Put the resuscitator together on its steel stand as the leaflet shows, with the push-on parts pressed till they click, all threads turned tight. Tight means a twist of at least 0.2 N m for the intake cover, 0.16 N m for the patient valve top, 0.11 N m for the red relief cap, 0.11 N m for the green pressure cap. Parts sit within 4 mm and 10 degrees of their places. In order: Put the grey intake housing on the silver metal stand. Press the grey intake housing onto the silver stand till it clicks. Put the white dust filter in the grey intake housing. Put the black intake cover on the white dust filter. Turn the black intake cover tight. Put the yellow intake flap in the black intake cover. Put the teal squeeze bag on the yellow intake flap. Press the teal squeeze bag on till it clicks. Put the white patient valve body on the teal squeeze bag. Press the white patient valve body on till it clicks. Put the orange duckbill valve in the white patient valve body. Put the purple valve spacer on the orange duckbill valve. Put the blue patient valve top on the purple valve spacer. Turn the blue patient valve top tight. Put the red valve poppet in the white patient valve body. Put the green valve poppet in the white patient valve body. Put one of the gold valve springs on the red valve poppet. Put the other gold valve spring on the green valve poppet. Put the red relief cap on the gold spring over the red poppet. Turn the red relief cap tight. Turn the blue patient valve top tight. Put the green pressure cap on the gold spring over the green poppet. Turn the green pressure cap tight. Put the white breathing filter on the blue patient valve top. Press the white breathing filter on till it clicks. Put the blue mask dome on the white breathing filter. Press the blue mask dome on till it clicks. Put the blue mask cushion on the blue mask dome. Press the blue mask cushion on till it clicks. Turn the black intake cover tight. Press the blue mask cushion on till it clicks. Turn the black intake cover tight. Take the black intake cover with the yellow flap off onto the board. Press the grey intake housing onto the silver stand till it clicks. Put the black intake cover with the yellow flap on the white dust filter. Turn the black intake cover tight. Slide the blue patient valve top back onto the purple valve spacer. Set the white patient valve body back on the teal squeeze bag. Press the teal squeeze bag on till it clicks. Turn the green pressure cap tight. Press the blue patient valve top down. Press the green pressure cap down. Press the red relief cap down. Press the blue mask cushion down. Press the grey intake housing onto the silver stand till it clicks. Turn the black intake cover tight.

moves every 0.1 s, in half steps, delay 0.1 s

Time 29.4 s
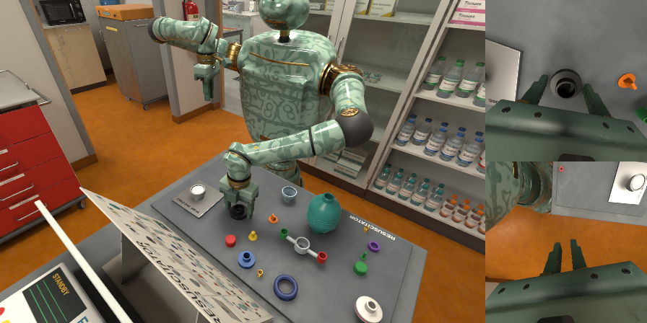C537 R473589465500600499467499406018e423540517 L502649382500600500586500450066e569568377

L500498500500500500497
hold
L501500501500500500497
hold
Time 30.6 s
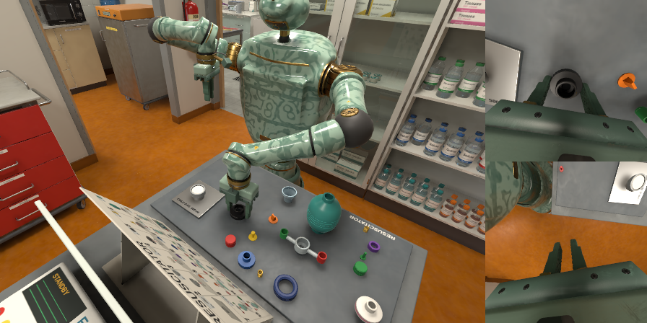C537 R473589465500600499467499406018e423540517 L502649382500600500586500450057e569568377

L500500500
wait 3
L500482500499496501500
L496466501499492501500
L479452509499482501500
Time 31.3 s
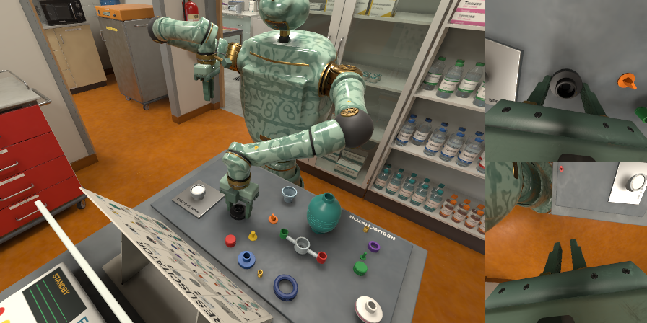C537 R473589465500600499467499406018e423540517 L502647381500600499587500451057e570566376

L457448519499472501500
L438454525496466501500
L428464529496464501500e428466529
L424468530494464503500
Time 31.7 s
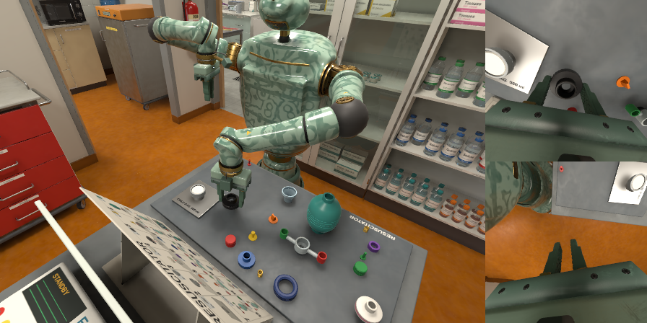C537 R473589465499600500467499406018e423540517 L492638386499600498595500470057e559559381

L424468530494462503500
L426468532496462501500
L428472529496464501500
L437488527496468501500
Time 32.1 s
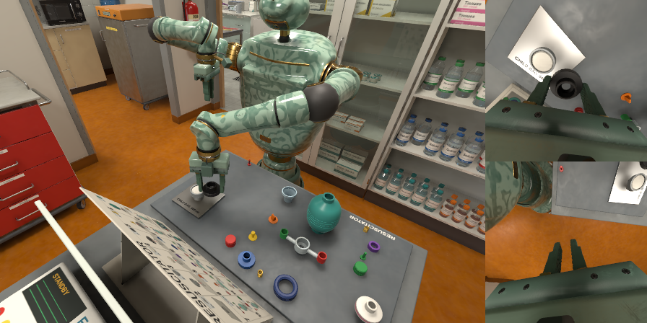C537 R473589465499600500467499406018e423540517 L476631392500600494600500497057e544555390

L451508521496472501500
L473522512496482501500
L490526504497492500500
L500516500
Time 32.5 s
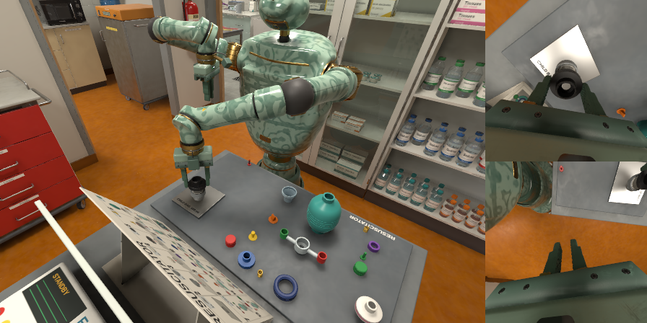C537 R473589465500600499467499406018e423540517 L468634395501600491599500514057e536557396

hold
hold
hold
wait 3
L500504508
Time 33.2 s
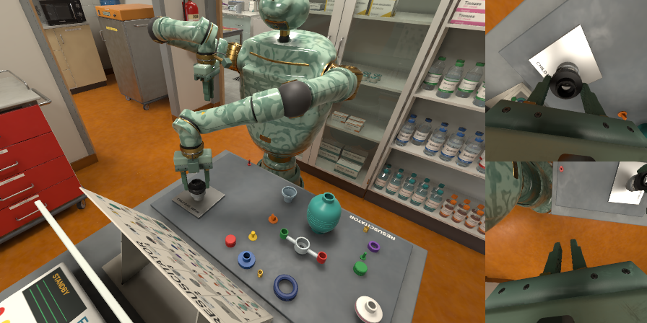C537 R473589465500600499467499406018e423540517 L468635395501600491599500514057e536558396

L500508517
L501510516
L500508506
L500506500
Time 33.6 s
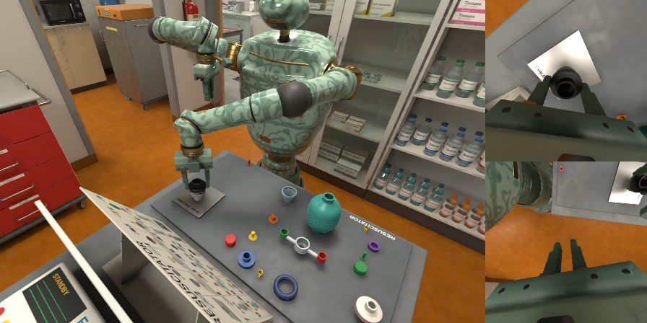C537 R473589465500600499467499406018e423540517 L468637398501600491599500514057e535559396

L500506500
L501502499
L502500496
L502500496504500502500
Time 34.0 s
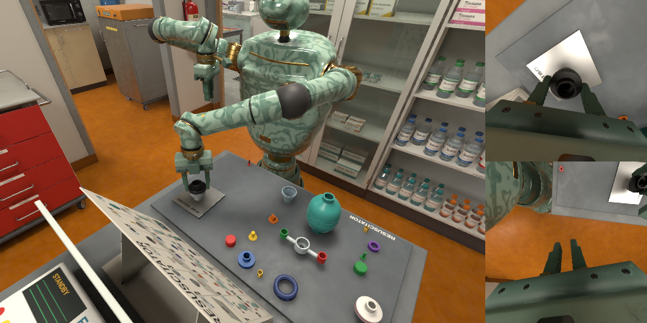C537 R473589465500600499467499406018e423540517 L468638397501600491599500514057e535559396

L501502499508498500500
L501502499510498502500
L501502499510500502500
L500502500507500502500
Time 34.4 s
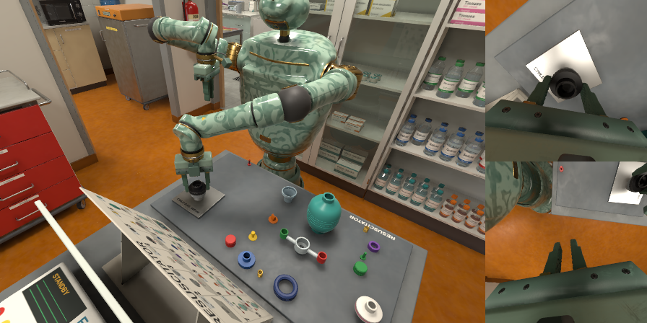C537 R473589465500600499467499406018e423540517 L468638397500600498599500515057e537561394

L501502501
L501502501501500501500
L501502501
hold
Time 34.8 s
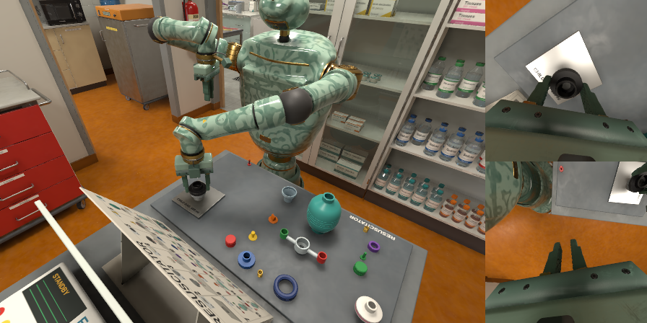C537 R473589465500600499467499406018e423540517 L468639397500600500599500515057e537562394

hold
L501502501500546500500
L501502501500592500500
L501502501500612500500
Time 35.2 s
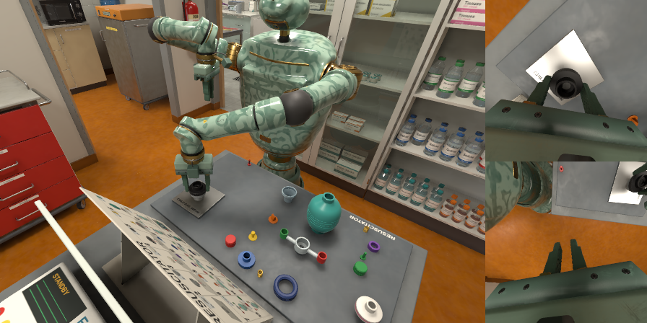C537 R473589465500600499467499406018e423540517 L467639397500600500599500484057e538564393

L501502501500614500500
L501502501500616500500e503520497
L504502502499616499500
L504502502499614499500
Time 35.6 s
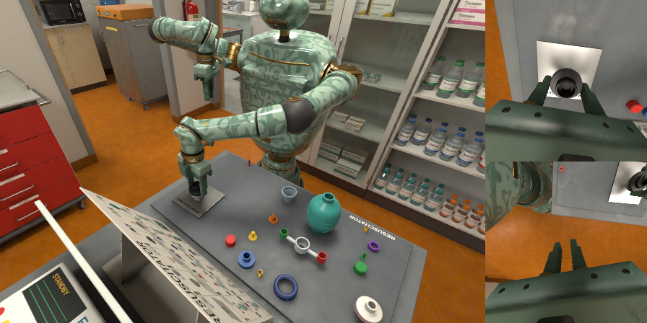C537 R473589465500600499467499406018e423540517 L467639397499600500556500417057e539569392

L504502502500614497500
L503502500500616497500
L504502499501616499500
L504502499500614500500
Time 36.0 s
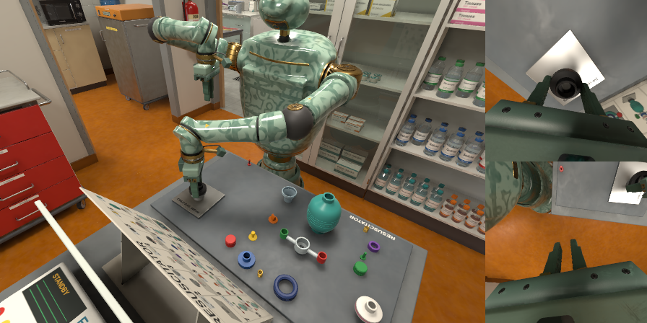C537 R473589465500600499467499406018e423540517 L467639397500600500477500403057e539574392

L504502499500614500500
L504502499499614499500
L503502497499614499500e500514503
L503500497499614499500
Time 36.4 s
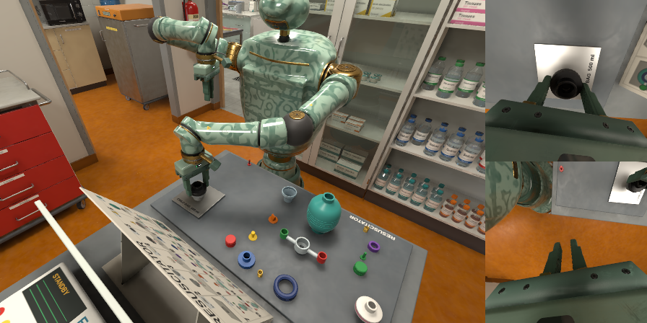C537 R473589465500600499467499406018e423540517 L467639397499600500414500450057e540578392

L503500497499614499500
L503500497500616500500
L503500497500614500500
L503500497499614499500
